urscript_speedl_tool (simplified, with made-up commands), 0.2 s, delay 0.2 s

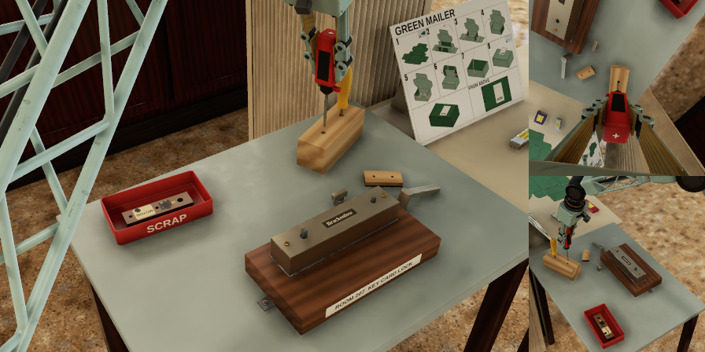R 130 539 1025, 17 95 25, -82 -1 57, 41. Base. Camera 778, 0 63 78, 100 0 0

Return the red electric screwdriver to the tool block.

speedl(in_tool([0.000, 0.000, 0.000, 0.00, 0.00, 0.00]), a=5)
rq_move(209)
set_base([0.000, 0.000, 0.00])
